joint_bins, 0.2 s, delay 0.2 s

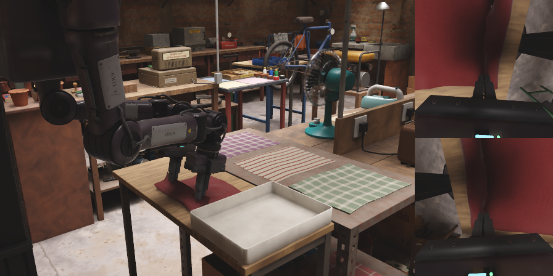R joints 3 -5 -21 80 11 -98 -80, 392 -73 37, -24 0 -97, 97 0 -24, 2. L joints 3 -7 -11 79 -23 -98 -55, 399 83 37, -24 0 -97, -97 1 24, 2. Torso joints 942. Base. Camera -176 -902 526, 56 77 -30, 80 -59 -3

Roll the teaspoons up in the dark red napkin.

128 128 128 128 128 128 128 1 128 128 128 128 128 128 128 0 128 128 128 128
